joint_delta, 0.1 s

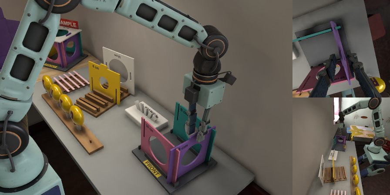R joints 19 24 -13 94 5 62 -27, 468 -248 184, 0 -1 -100, -12 -99 1, 28. Torso joints 316. Base. Camera -40 -575 718, 55 60 -58, 74 -67 2

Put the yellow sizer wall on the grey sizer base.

R471466496484491549559500 B500500500
